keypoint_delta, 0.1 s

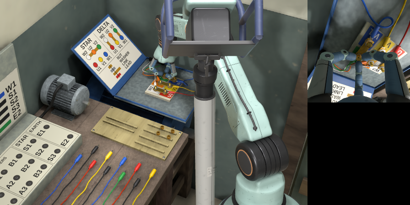R 65 1314 1603, 0 100 1, -41 0 -91, 15, tips 0 -16 133, 14 8 133, -13 8 132. Base. Camera 1344, 1 67 74, 100 -2 0

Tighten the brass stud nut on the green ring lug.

R500500500497500493503500507t500506500i496497500m504497500
